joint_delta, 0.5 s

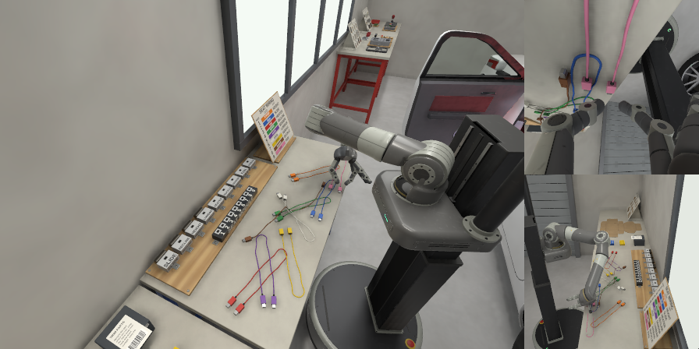R joints 37 87 -61 96 -72 -118 -80, 169 -369 58, 9 64 -77, -99 15 0, 23, tips 0 -24 176, 30 125 156, 0 22 178, -30 124 157. Torso joints 892. Base. Camera 528 639 951, 4 -76 -65, -100 -4 -1

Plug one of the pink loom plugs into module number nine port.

R498535508468500519472501t500500500i500500500m500500500r500500500 B500500500
